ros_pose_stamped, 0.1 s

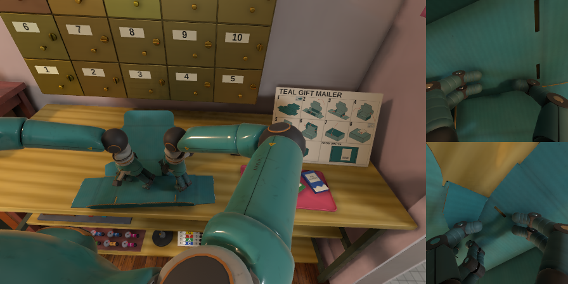R 521 -94 21, 15 14 -98, -62 -76 -20, 45, tips 0 -32 130, 12 31 131, -12 31 131. L 514 34 4, 13 -7 -99, 26 97 -3, 46, tips 0 32 130, 12 -31 131, -12 -31 131. Base. Camera 28 -230 651, 75 0 -66, 3 -100 4
right_pose: {position: {x: 0.5215, y: -0.0937, z: 0.0207}, orientation: {x: -0.936, y: 0.338, z: -0.046, w: 0.091}}
right_gripper: {position: 0.0455}
right_thumb: {thumb_x: 0.0000, thumb_y: -0.0318, thumb_z: 0.1295}
right_index: {index_x: 0.0115, index_y: 0.0308, index_z: 0.1308}
right_middle: {middle_x: -0.0115, middle_y: 0.0307, middle_z: 0.1307}
left_pose: {position: {x: 0.5138, y: 0.0343, z: 0.0039}, orientation: {x: 0.129, y: 0.989, z: -0.027, w: 0.068}}
left_gripper: {position: 0.0456}
left_thumb: {thumb_x: 0.0000, thumb_y: 0.0315, thumb_z: 0.1296}
left_index: {index_x: 0.0115, index_y: -0.0312, index_z: 0.1305}
left_middle: {middle_x: -0.0115, middle_y: -0.0312, middle_z: 0.1306}
base: {forward: 0.0000, left: 0.0000, turn_left: 0.000}

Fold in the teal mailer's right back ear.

right_pose: {position: {x: 0.5191, y: -0.0986, z: 0.0217}, orientation: {x: -0.936, y: 0.338, z: -0.045, w: 0.091}}
right_gripper: {position: 0.0458}
right_thumb: {thumb_x: 0.0000, thumb_y: -0.0324, thumb_z: 0.1300}
right_index: {index_x: 0.0115, index_y: 0.0305, index_z: 0.1304}
right_middle: {middle_x: -0.0115, middle_y: 0.0309, middle_z: 0.1307}
left_pose: {position: {x: 0.5116, y: 0.0359, z: -0.0056}, orientation: {x: 0.130, y: 0.989, z: -0.021, w: 0.068}}
left_gripper: {position: 0.0553}
left_thumb: {thumb_x: 0.0000, thumb_y: 0.0347, thumb_z: 0.1311}
left_index: {index_x: 0.0115, index_y: -0.0430, index_z: 0.1364}
left_middle: {middle_x: -0.0115, middle_y: -0.0305, middle_z: 0.1308}
